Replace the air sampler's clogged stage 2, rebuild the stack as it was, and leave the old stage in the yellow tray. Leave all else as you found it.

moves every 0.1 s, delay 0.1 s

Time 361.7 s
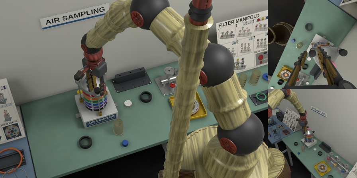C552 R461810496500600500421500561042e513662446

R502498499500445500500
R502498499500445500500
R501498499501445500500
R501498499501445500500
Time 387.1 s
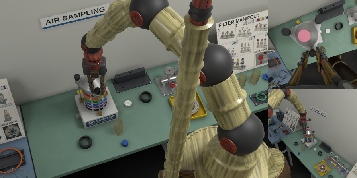C552 R461811496500600500599500485026e513662447

R501498499500558501500
R501498499500558501500
R501498498500558501500
R501498498500558501500
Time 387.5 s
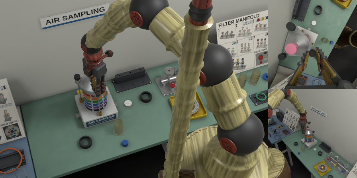C552 R461811496500600500564500423026e513662447

R501498498500558501500
R501498498500558501500
R501498498500558501500
R501498498500558501500
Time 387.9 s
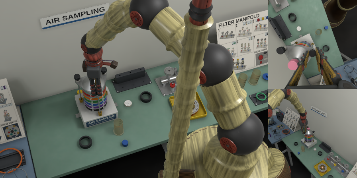C552 R461811496500600500475500403026e513662447

R501498498500558501500
R501498498500558501500
R501498498500558501500
R500498499500558501500
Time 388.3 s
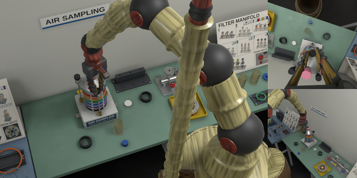C552 R461811496500600500417501444026e513662447

R500498499500558501500
R500498499500558501500
R500498499500557501500
R500498499500557501500
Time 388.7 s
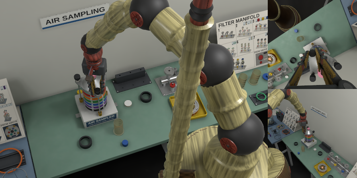C552 R461811496501600500403501524026e512663447

R500498499500558501500
R500498499500558501500
R500498499500558501500
R500498499501558501500
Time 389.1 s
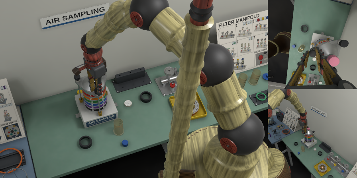C552 R461811496501600500452501588026e512663447

R501498499501558501500
R501498499500558501500
R501498499501554501510
R501498499501535501508
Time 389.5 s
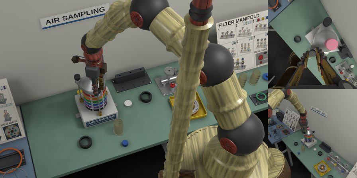C552 R461811496500600500532500595026e513663447

R501498499500514501500
hold
R501498499500500500500
hold
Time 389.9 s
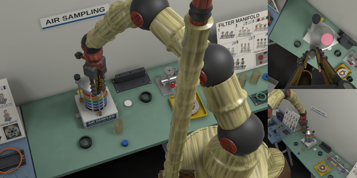C552 R461811496500600500552500586030e513663447

hold
hold
R501498498500477500500
R501498498501454500500
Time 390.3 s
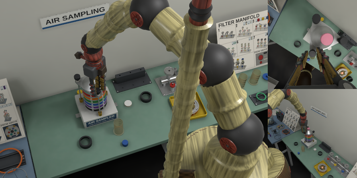C552 R461811496500600500549500587034e513663447

R501498499501443500500
R501498499500442500500
R501498499500442500500
R501499499500442500500
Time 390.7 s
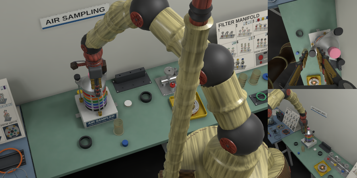C552 R461811496500600500471500596034e513663446

R501498499500442500500
R502498499501442500500
R502498499501442500500
R501498499500442500500
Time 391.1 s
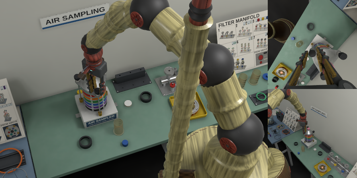C552 R461811496500600501410500543034e513663446

R501498499500442500500
R501498499500442500500
R501498499501442500500
R501498499501442500500
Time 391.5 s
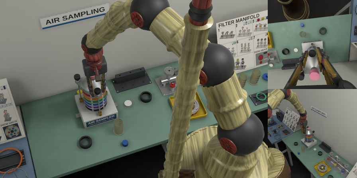C552 R461811496500600500408500462034e513663447

R501498499501442500500
R501498499500443499500
R501498499500443499500
R501498499500442500500
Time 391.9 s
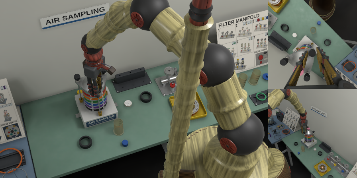C552 R461811496500600500476500403034e513663447

R501498498500442500500
R502498499501442500500
R502498498501442500500
R501498499500442500500
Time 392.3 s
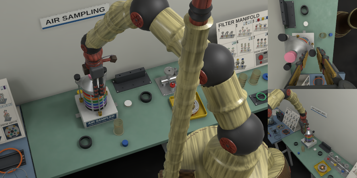C552 R461811496500600500547500412034e513663446

R501498499500442500500
R501498499500442500500
R502498498501442500500
R501498498501442500500
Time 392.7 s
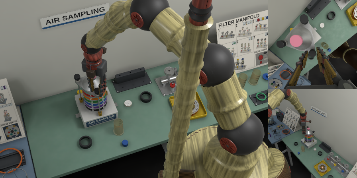C552 R461811496500600500597500476034e513663447

R501498498500442500500
R501498499500446500500
R502498500500466500500
R502498499500487500500
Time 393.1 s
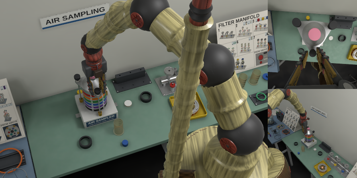C552 R461811496500600500584500554034e513663446

R501498499
R501498498500500500484
hold
hold
hold
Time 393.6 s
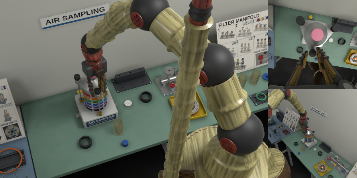C552 R461811496500600500583500555032e513663446

hold
hold
hold
hold
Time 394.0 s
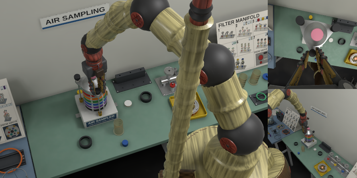C552 R461811496500600500584500555026e513663446

R501498499500504500500
R501498499500523500500
R501499499500544501500
R501499499500554501500
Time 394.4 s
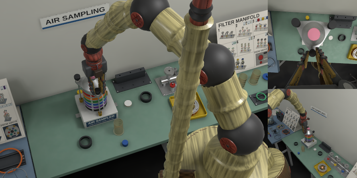C552 R461811496500600500593500536026e513663446

R501499499500556500500
R501499499500557500500
R501499499500558501500
R501499499500558501500
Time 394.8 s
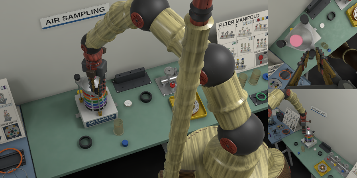C552 R461811496500600500590500457026e513663446

R501499499500557501500
R501499499500557501500
R501499499500557501500
R501499498500557501500
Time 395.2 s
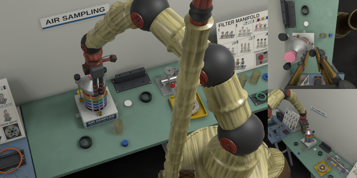C552 R461811496500600500530500404026e513663446

R501499498500557501500
R501499498500557501500
R501499498500557501500
R501499498500558501500
